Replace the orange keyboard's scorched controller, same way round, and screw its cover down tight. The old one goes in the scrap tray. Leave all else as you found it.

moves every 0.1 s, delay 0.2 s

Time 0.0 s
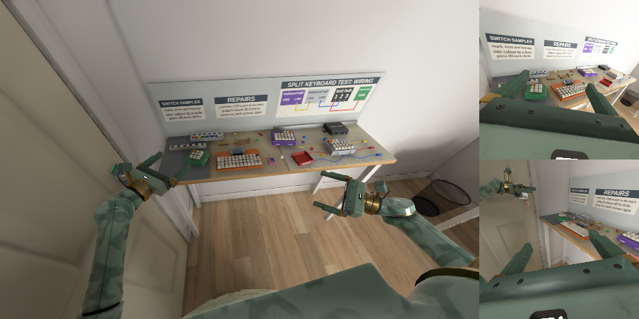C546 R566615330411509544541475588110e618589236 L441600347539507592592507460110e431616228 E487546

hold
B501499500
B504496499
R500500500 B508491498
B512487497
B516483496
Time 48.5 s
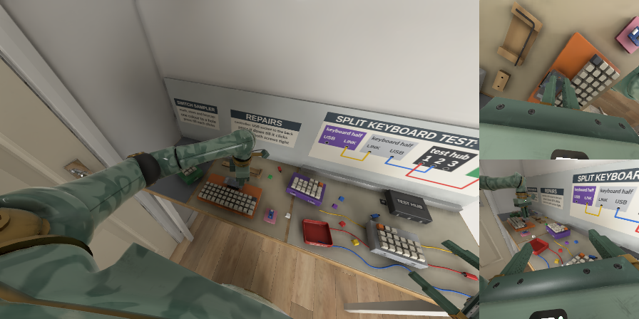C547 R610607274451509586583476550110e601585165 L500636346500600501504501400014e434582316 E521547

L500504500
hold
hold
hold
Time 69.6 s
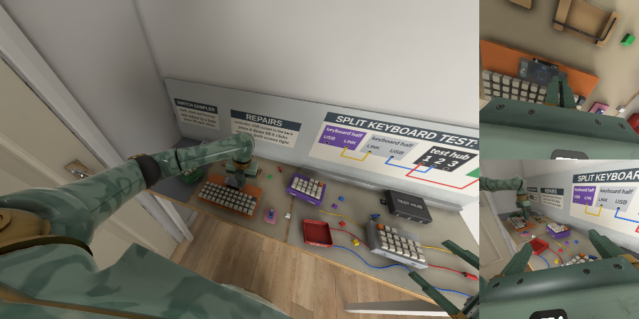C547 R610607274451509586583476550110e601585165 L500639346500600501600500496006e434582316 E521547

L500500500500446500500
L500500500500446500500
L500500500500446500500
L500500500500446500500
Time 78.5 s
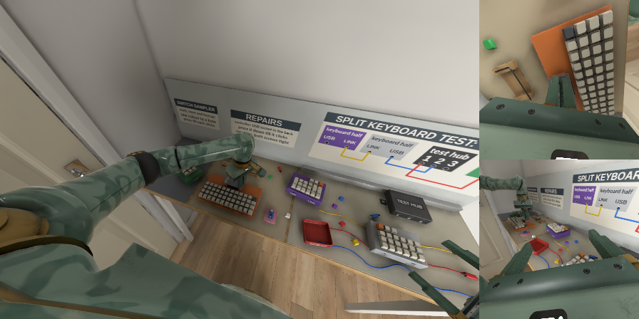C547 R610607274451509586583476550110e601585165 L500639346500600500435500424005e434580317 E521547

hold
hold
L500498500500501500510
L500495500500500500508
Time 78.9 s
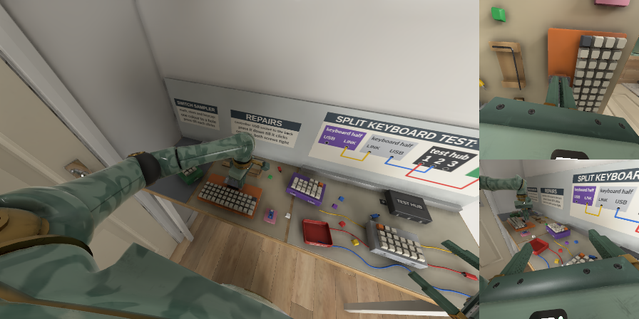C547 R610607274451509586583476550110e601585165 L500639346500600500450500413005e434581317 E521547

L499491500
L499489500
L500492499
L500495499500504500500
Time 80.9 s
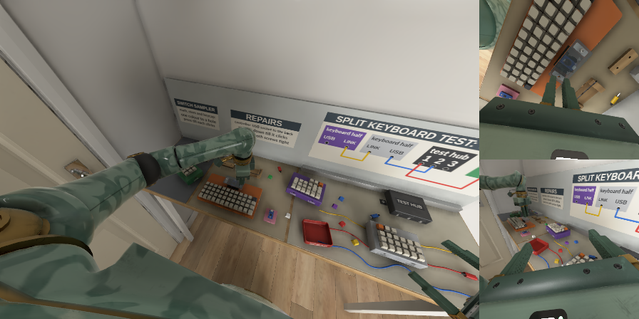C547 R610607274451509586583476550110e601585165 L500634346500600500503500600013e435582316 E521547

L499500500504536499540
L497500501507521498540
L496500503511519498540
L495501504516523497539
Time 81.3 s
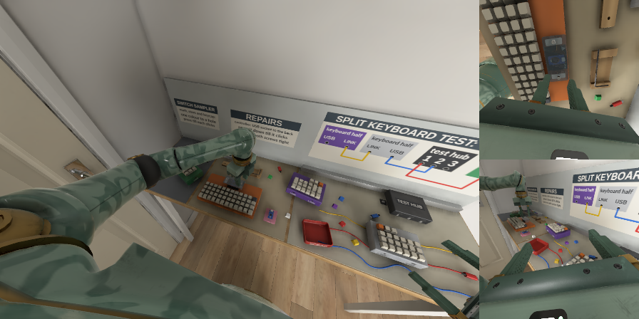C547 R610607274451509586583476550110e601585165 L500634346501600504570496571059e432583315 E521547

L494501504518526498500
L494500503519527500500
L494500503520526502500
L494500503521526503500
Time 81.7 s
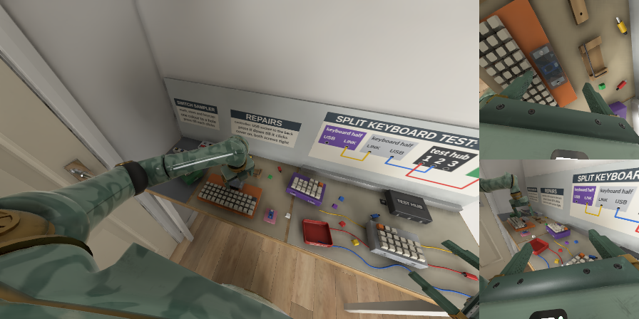C547 R610607274451509586583476550110e601585165 L498634348508597523588482543098e425585312 E521547

L494499504521525505500
L494499504522523506500
L495499503521521507500
L495499502519518507500
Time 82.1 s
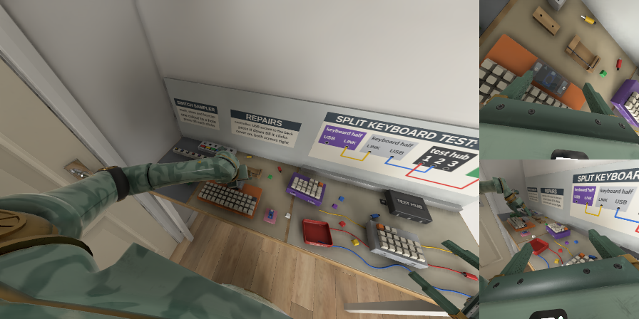C547 R610607274451509586583476550110e601585165 L495634350518584551598483494098e413586307 E521547

L496499502514513506500
L497499501509508504500
L499500501505504502500
hold
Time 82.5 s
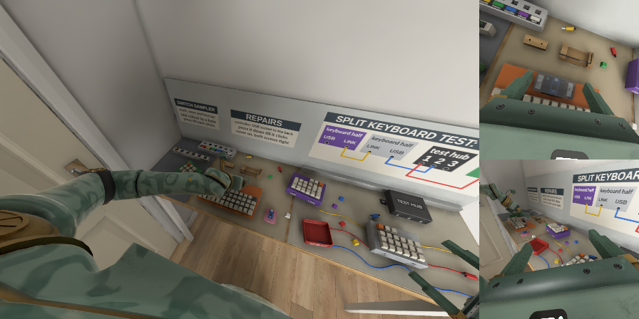C547 R610607274451509586583476550110e601585165 L493634350524572565595498468098e409584305 E521547

hold
L499499500500500500500
hold
hold
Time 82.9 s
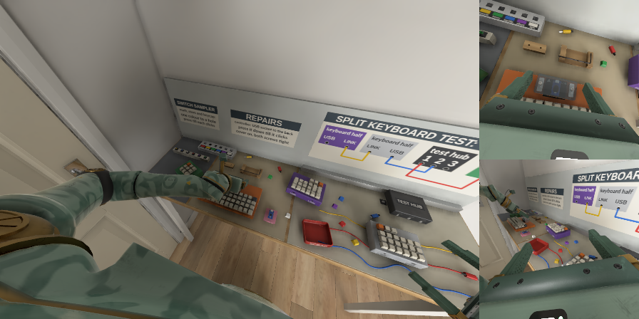C547 R610607274451509586583476550110e601585165 L493634351525570567594500465098e409584305 E521547

hold
L500500500
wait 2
L500504499
L500508500
L500511500499500500500
L500512500
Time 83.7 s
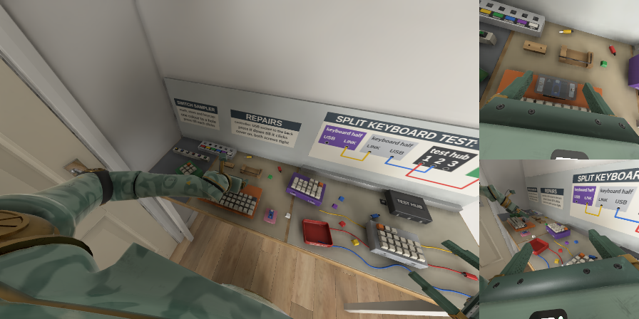C547 R610607274451509586583476550110e601585165 L493635351525570567594500465098e409585305 E521547

L500509500
L500505500
hold
L499500499
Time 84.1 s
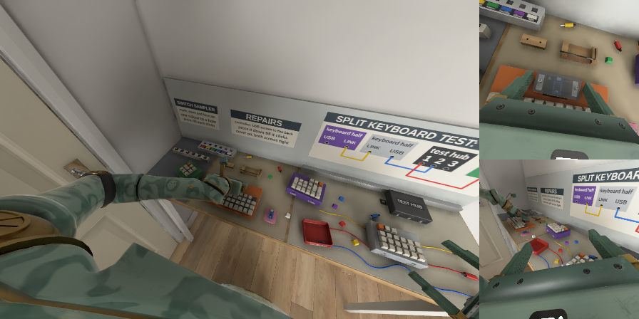C547 R610607274451509586583476550110e601585165 L493640351525571566594500465098e410586304 E521547

L499499499500500500486
hold
L500500500
L500500500500500500494
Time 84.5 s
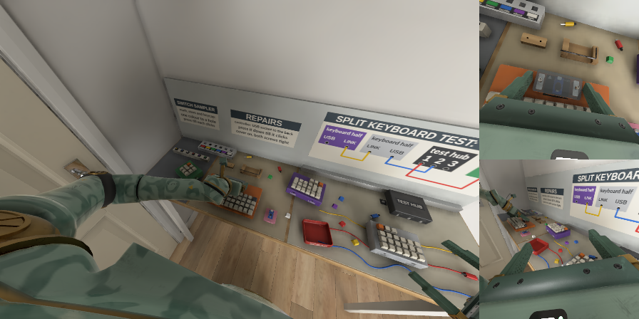C547 R610607274451509586583476550110e601585165 L493640351525571566594500465089e409586304 E521547

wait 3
L500498500
L500496500
L500496500
L500497500
hold
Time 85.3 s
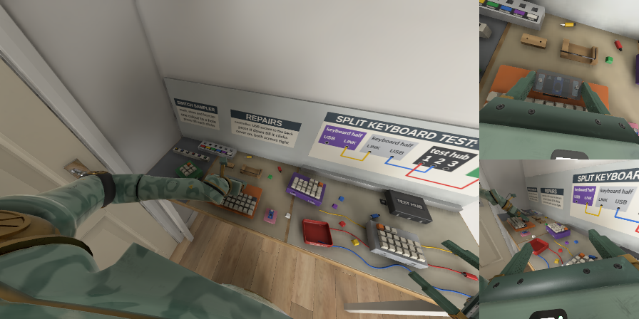C547 R610607274451509586583476550110e601585165 L493639351525571566594500465088e409586304 E521547

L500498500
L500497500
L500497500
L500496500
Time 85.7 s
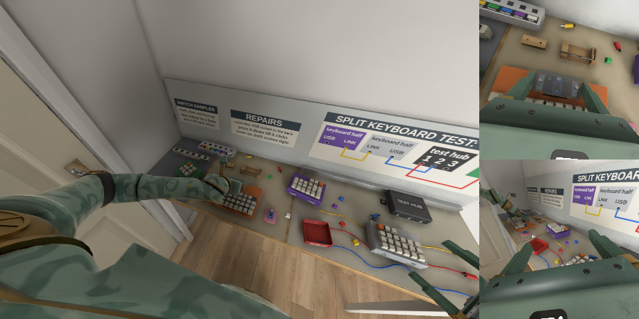C547 R610607274451509586583476550110e601585165 L493638351525571566594500465088e409586304 E521547

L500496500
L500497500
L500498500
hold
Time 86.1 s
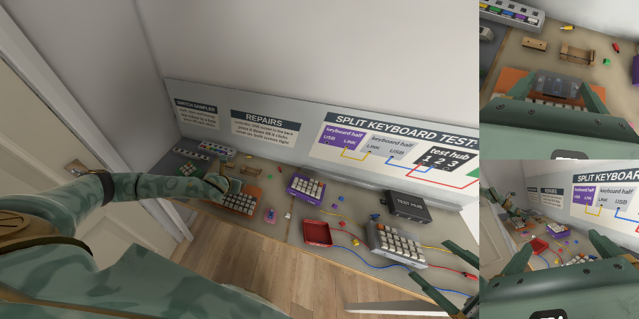C547 R610607274451509586583476550110e601585165 L493637351525571566594500465088e409585304 E521547

L499499500500500500505
hold
L500500499
hold
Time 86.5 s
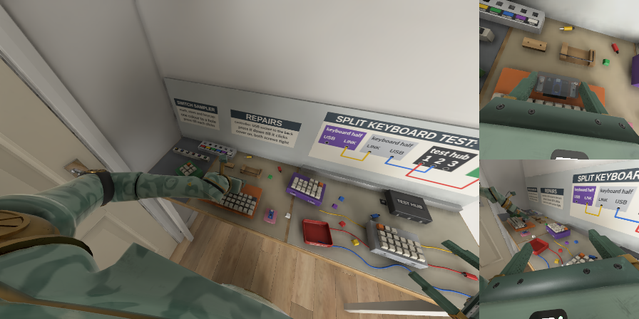C547 R610607274451509586583476550110e601585165 L493636351525571566594500465083e409585304 E521547

L500500500
hold
hold
hold
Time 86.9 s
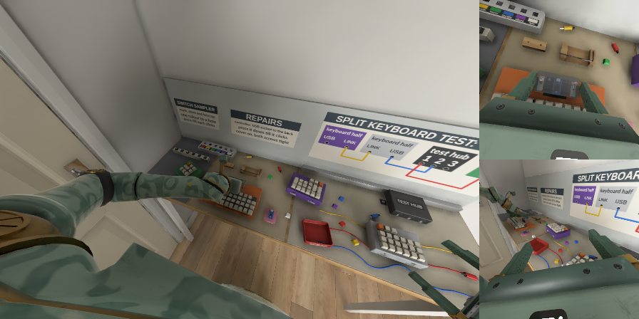C547 R610607274451509586583476550110e601585165 L493636351525571566594500465083e409585304 E521547

hold
hold
hold
hold
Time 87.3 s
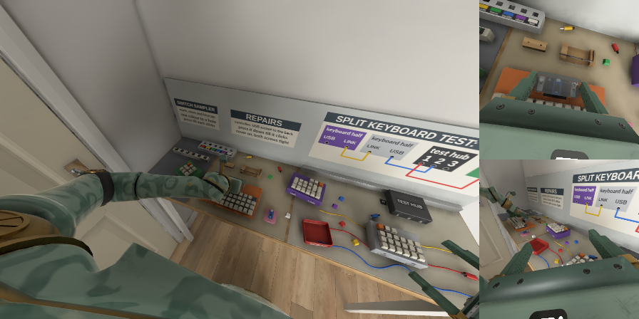C547 R610607274451509586583476550110e601585165 L493636351525571566594500465083e409585304 E521547

hold
L500499500500500500515
hold
hold
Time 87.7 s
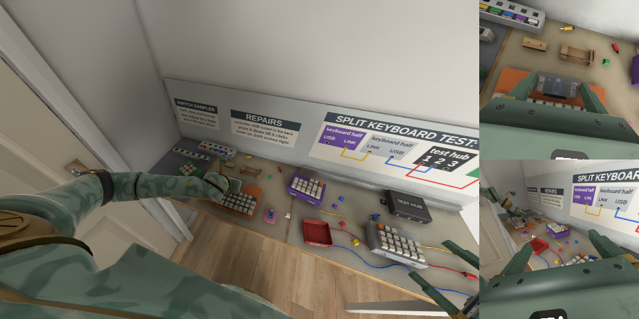C547 R610607274451509586583476550110e601585165 L493636351525571566594500465083e409585304 E521547

hold
L500501500
L500503500500499500500
L501504501
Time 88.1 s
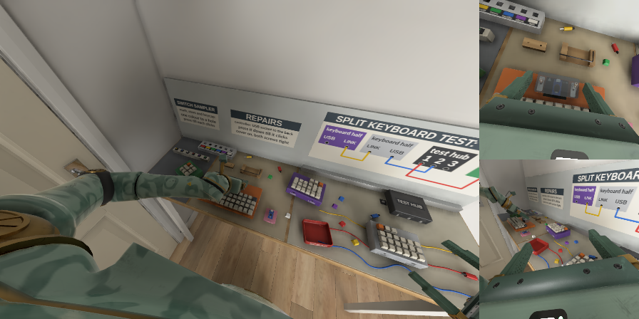C547 R610607274451509586583476550110e601585165 L493636351525571566594500465098e409585304 E521547

L501506501
L500507500
L500505500
L500502500
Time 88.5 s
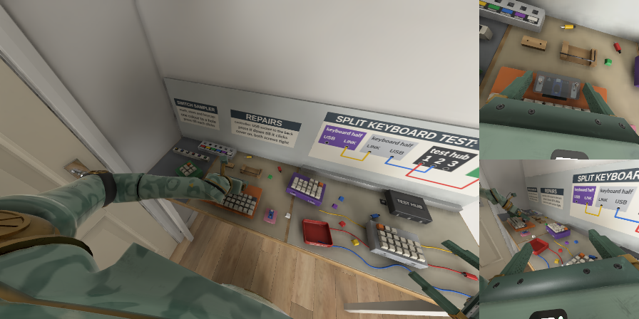C547 R610607274451509586583476550110e601585165 L493639351524571566594500466098e410586304 E521547

L500501500
hold
hold
L499499500500499500485
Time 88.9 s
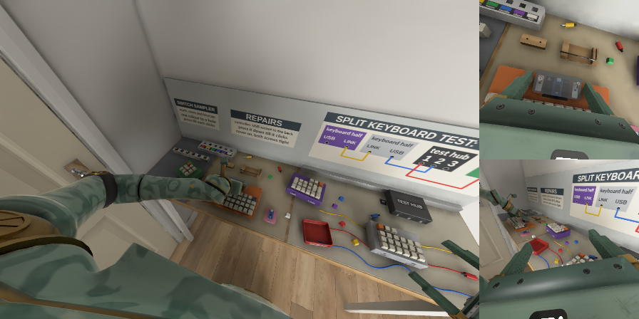C547 R610607274451509586583476550110e601585165 L493640351524571566594500466098e410586304 E521547

hold
hold
hold
L500500499500500500494
hold
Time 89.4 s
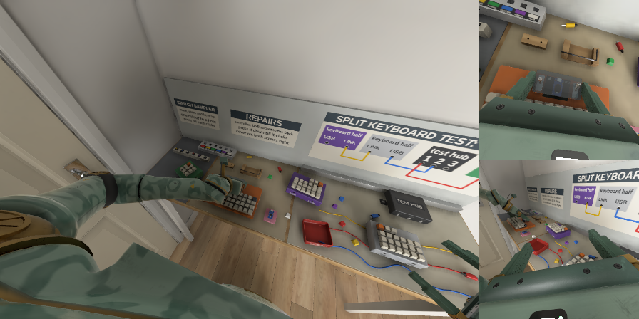C547 R610607274451509586583476550110e601585165 L493640351523571566594500467088e410586304 E521547

hold
L500498500
L500497500
L500496500
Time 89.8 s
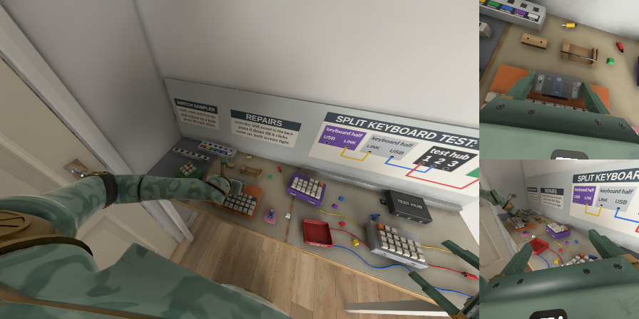C547 R610607274451509586583476550110e601585165 L493640351523571566594500467088e410586304 E521547

L500496500
L500495500
L500495500
L499495500
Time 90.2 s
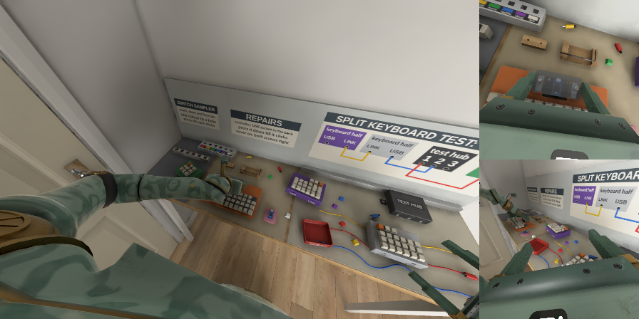C547 R610607274451509586583476550110e601585165 L493639351523571566594500467088e410586304 E521547

L499496500
L500497500
hold
hold
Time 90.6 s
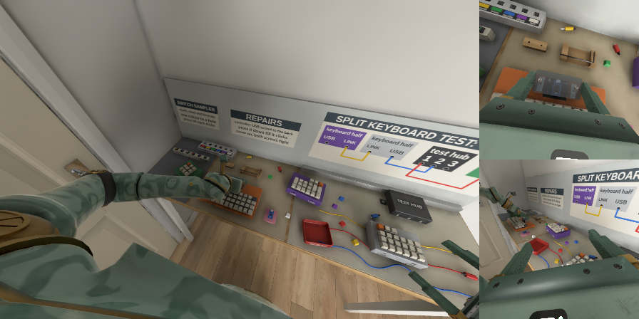C547 R610607274451509586583476550110e601585165 L493637351523571566594500467088e410585304 E521547

L500500500
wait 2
R493501505499499500500 L499497504
R484503512497499499500 L497496511
R472505520495498498500 L492499526500501500500
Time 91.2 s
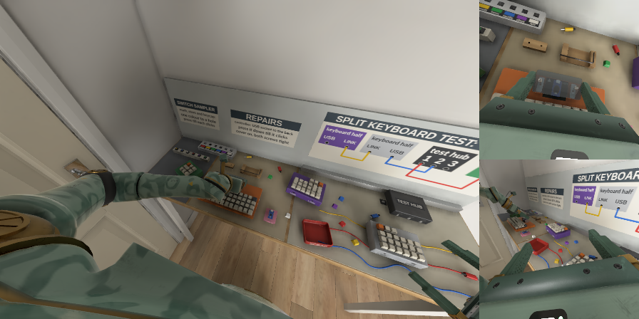C547 R610607274451510586583476550110e602585166 L493636352523571566594500467088e410585305 E521547

R463507526494496498500 L488504540
R459507530493496497500 L487506548500501500500
R458508531493497497500 L486507549
R457508530493496498500 L488512540
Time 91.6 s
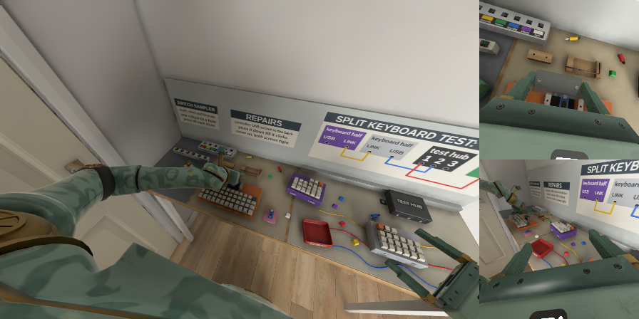C547 R599609282448516584581477555110e604586169 L490636362524571566594500466088e409582307 E521547

R457507530492496498500 L491516529
R458507530492496497500 L495516516
R458507529493496497500 L498514506
R457507529493496497500 L499510501
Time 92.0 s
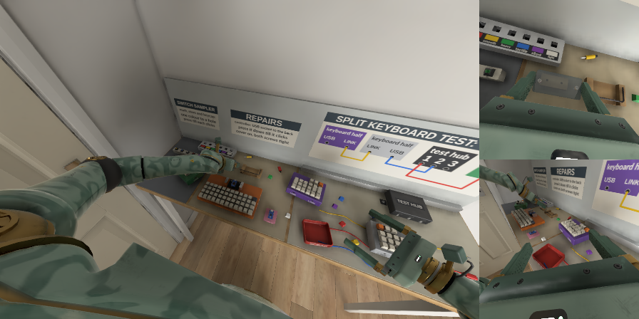C547 R577614296444529577576482562110e615585186 L484642381524571566594500466088e413580311 E521547

R457507529492497497500 L500505499
R458507530492497497500e487523545
R457508530492497497500 L500501499500500500511
R457508530492497497500
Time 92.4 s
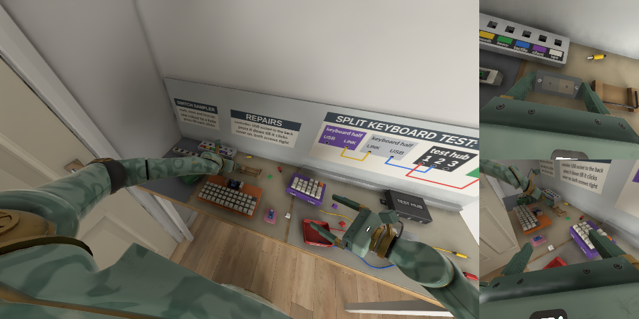C547 R559617309441539571572486568110e614591206 L484646382524571566594500466088e414581310 E521547

R458507529492496497500
R458507529492496497500
R458507528493497497500
R457507528493497497500
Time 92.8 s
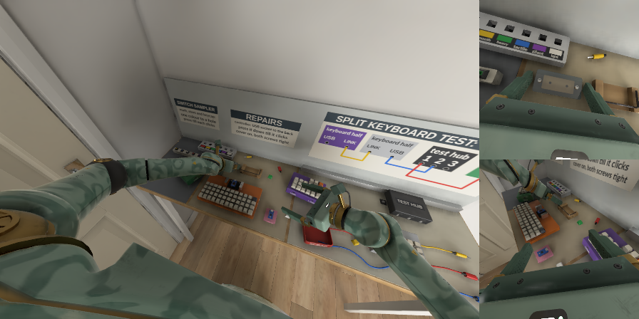C547 R542621321439548563568491573110e606598221 L484646382524571566594500466099e414581310 E521547

R458507528492497497500
R462506526493497497500
R466506522494497497500
R475504516496498498500
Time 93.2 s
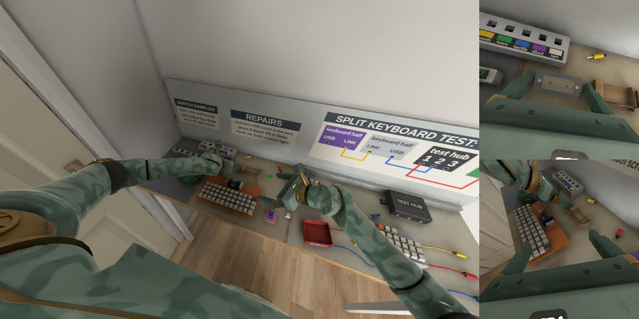C547 R523624333438557554564496577110e593600242 L484646382524571566594500466099e414581310 E521547

R484502510497499499500
R493501505
R498501502
hold
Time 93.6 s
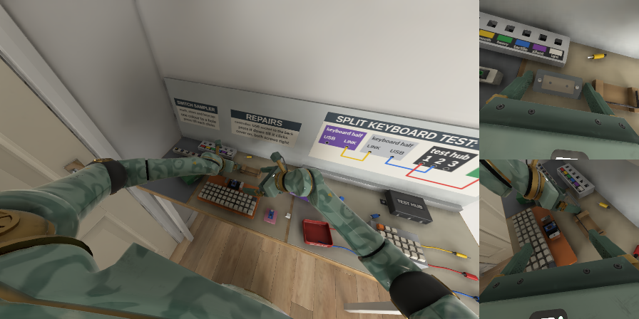C547 R512626341439563548561500579110e583597254 L484646382524571566594500466099e414581310 E521547

hold
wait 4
R497503500500500500460 L500494500
R494508500500500500460 L500487499
R490515500500500500460 L501481496498500501500
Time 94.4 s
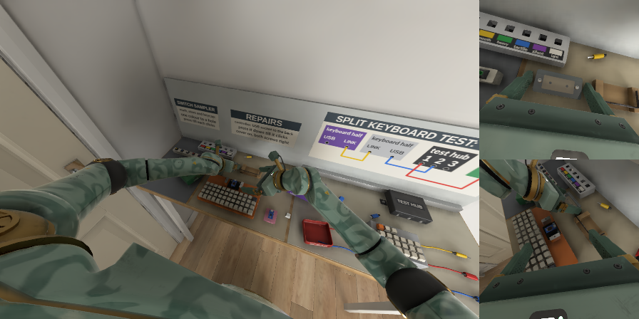C547 R511627342439563548562500579110e582597255 L484646382524571566594500466099e414581310 E521547

R488520501500500500460 L502478492495500502460
R489521501500501500460 L504482485489500504460
R492520500500501500460 L505489477484501506460
R496517500 L506492473483501507466
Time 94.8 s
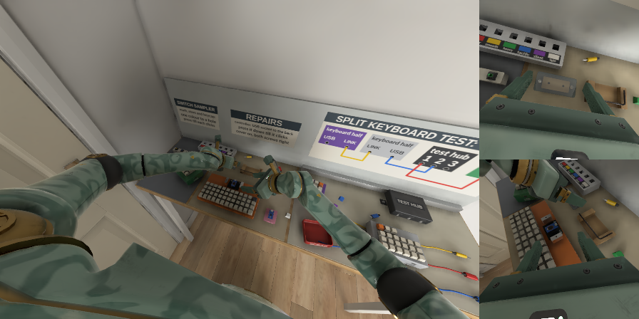C547 R507633342438563548561500579070e578599255 L485639380523574564594500466093e412577312 E521547

R499515499500500500460 L507493472482500507500
R499512499500500500469 L507496472482500507500
R500511499 L506498472482500507500
R500509500 L506501472482500507500
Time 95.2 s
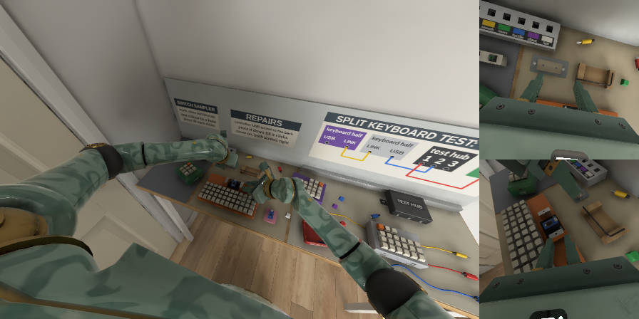C547 R505642342439563548562501578006e574601254 L488634368515590540594500465058e415572317 E521547

R501510499 L506503473482500507500
R501512498 L506505475483500507500
R502513498 L505504479485500506500
R502514498 L504503484489500504500
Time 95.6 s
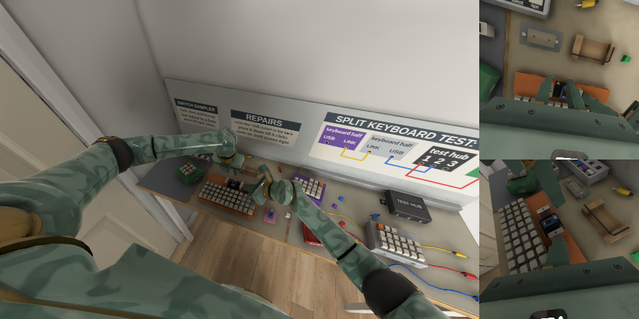C547 R505643343438561549562500578000e573601254 L491635356505599515594500465028e423570321 E521547

L502502490493500503500
L501502496
L501501499498499500500
hold
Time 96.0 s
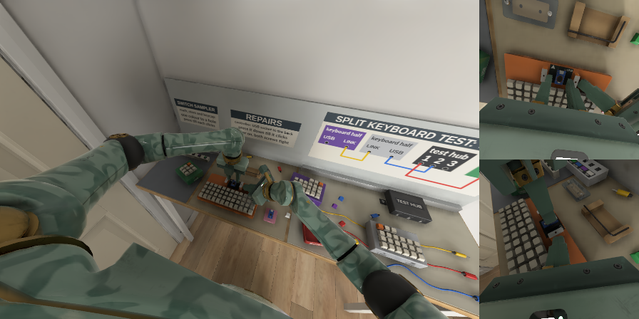C547 R504643343438560550562499578000e573601254 L492636350500600501594500465028e426570322 E521547

L500500501500500500500
hold
hold
hold
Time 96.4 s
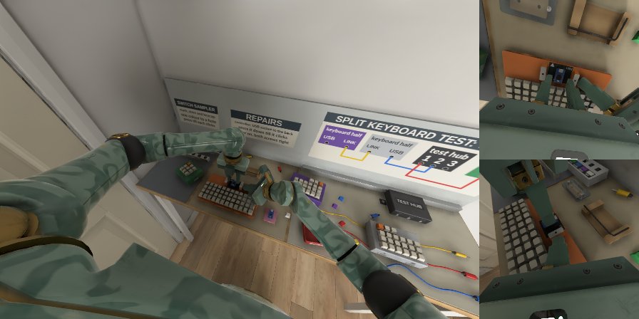C547 R505643343438560550562499578000e573601254 L492636349500600500594500466028e427570322 E521547

hold
L500500502
hold
L500501502
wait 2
L500500501
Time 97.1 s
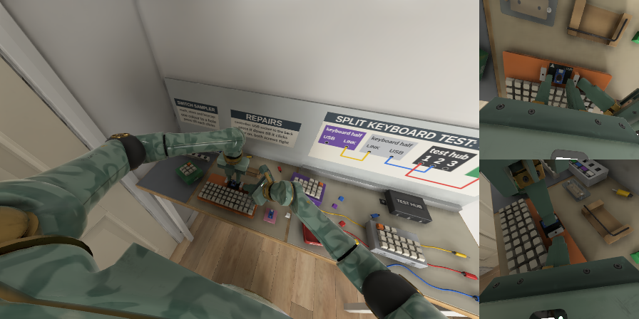C547 R504643343438560550562500578000e573601254 L492636349500600500594500466028e427570322 E521547

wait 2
L500503501
L500506501
L500510500
L500512500
L500510501
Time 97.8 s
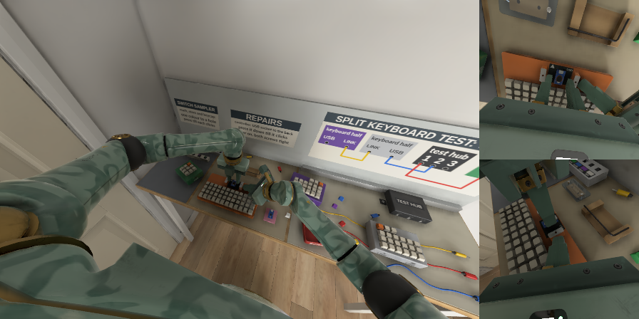C547 R505643343438560550562500578000e573601254 L492638349500600500594500466028e427571322 E521547

L501507501
hold
L500501501
L500500501500500501481
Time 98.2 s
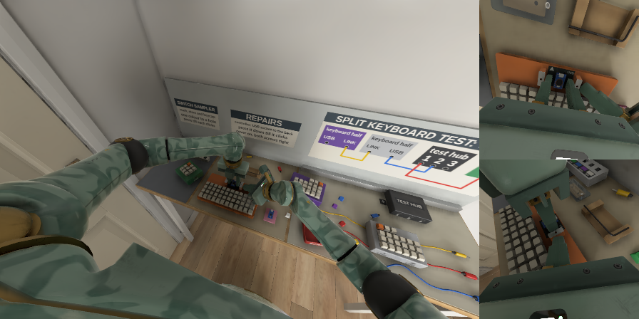C547 R505643343438560550562500578000e573601254 L492642349500600500594500466028e428573321 E521547

hold
hold
hold
hold
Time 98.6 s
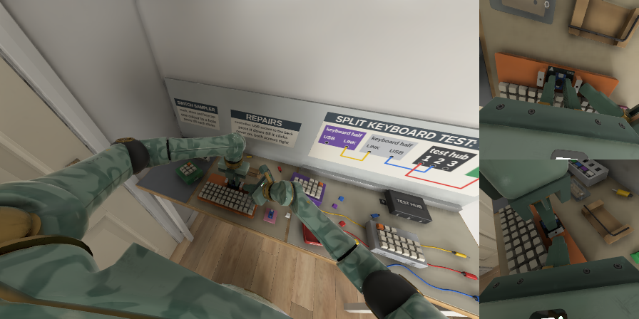C547 R505643343438560550562499578000e573601254 L492642349499600500594501466017e428573321 E521547

hold
L500499501
R502515498 L500497501
R502516498 L500493501
L500489501
R501517497 L500485501
R501518496 L500485501
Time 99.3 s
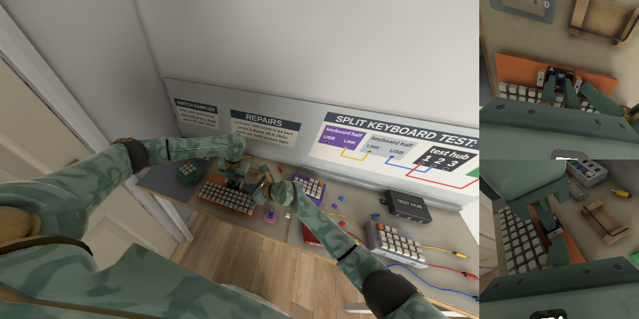C547 R504643343437560550562499578000e573601254 L492642349499600500594501466017e428573320 E521547

L500495501499500500500
L500498502
hold
L499500502
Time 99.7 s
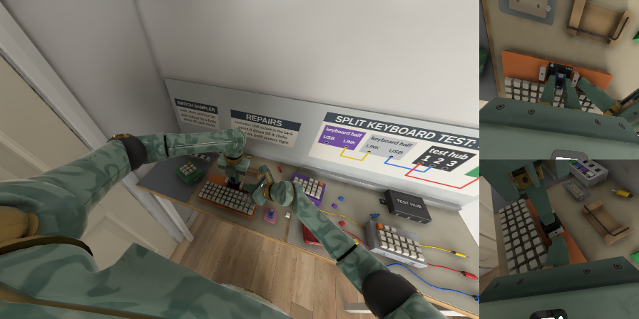C547 R504643344437560550562499578000e573601254 L492637349499600499594500466017e427570322 E521547

hold
hold
L500501501
hold
hold
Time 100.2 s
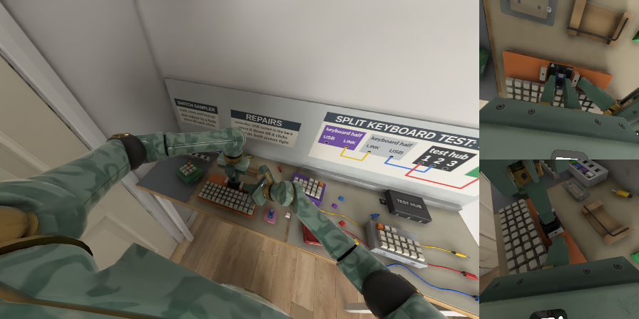C547 R504643344437560550562499578000e573601254 L492636349499600499594500466017e427570322 E521547

hold
hold
L500501502
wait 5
R502515498 L500498501
R502511498 L500495501
R502503498 L500490502
R505494497e504499499 L500486501
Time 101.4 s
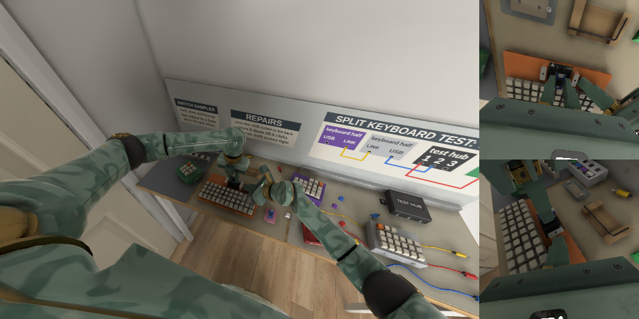C547 R505643343438560550562500578000e573601254 L492635349499600499594500466017e427569322 E521547

R516480494 L501485499
R528469489 L505486494
R537470483500502500500 L516491482500499500500
R541475479501505501500 L528496471500497500500
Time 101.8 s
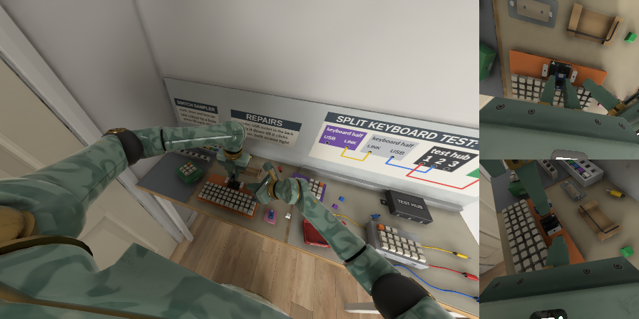C547 R510637341439563548562500578000e577601252 L493630348500600499594500466017e426567322 E521547

R544478476501507501500 L534499465500497500500
R545480474500507501500 L535500462500497500500
R545481473500507501500 L535500462500497500500
R545481473501508501500 L535500463500497500500
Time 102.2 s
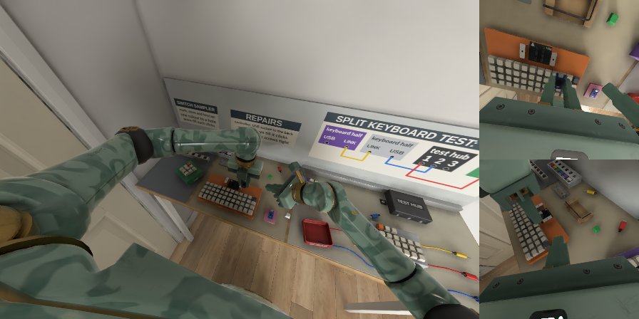C547 R528626331443562554568500573000e593600242 L505628336500600499595500469017e433567324 E521547

R545481473501508501500 L533500465500497500500
R545480473501508501500 L529501468
R545480473501508501500 L520501477
R545481473501507502500 L512501486
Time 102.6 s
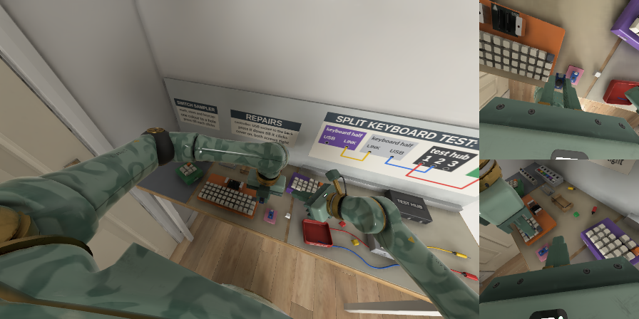C547 R550617318450560562577500563000e610594222 L522628319499600500596501474017e450568324 E521547

R542482475501507502500e520478459 L505501494
R538483477501506501540 L501500498
R527487483501504500540
R516492490501503500540 L500500500
